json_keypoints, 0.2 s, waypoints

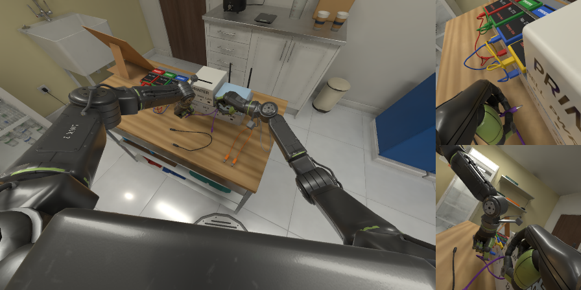R 586 71 141, 19 70 -69, 36 60 71, 0, tips 18 38 107, 20 51 109, 7 45 63, -10 44 55, -22 42 51. L 642 228 29, 19 -32 -93, -30 -92 25, 0, tips 18 -36 106, 19 -53 108, 7 -45 63, -10 -43 56, -22 -42 51. Base. Head 7 57. Camera 95 10 601, 54 7 -84, 12 -99 0
{"right": {"points": [562.9, -12.8, 224.3, 581.9, 64.8, 134.3, 589.1, 76.9, 148.5], "thumb": [18.2, 38.5, 107.0], "index": [19.9, 50.9, 108.7], "middle": [6.8, 45.4, 62.7], "ring": [-10.4, 43.6, 55.5], "little": [-21.8, 42.0, 50.8]}, "left": {"points": [619.7, 265.4, 140.5, 639.0, 218.3, 31.4, 644.9, 236.7, 26.3], "thumb": [17.7, -36.3, 106.2], "index": [18.8, -53.5, 108.4], "middle": [6.8, -45.4, 62.8], "ring": [-9.9, -42.9, 55.7], "little": [-21.9, -42.0, 50.9]}, "base": [0.0, 0.0, 0.000], "head": [0.122, 0.991]}

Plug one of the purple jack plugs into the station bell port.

{"right": {"points": [562.8, -12.9, 224.4, 581.7, 64.8, 134.3, 588.9, 76.9, 148.5], "thumb": [18.7, 49.6, 100.0], "index": [21.1, 39.9, 100.6], "middle": [6.9, 45.4, 62.8], "ring": [-10.7, 42.9, 55.9], "little": [-21.5, 41.2, 50.9]}, "left": {"points": [630.4, 262.5, 140.8, 649.1, 215.0, 31.8, 655.2, 233.7, 26.5], "thumb": [19.8, -56.3, 93.2], "index": [23.8, -33.5, 92.4], "middle": [6.8, -45.3, 63.2], "ring": [-10.2, -42.5, 55.2], "little": [-21.3, -41.7, 51.3]}, "base": [0.0, 0.2, 0.000]}
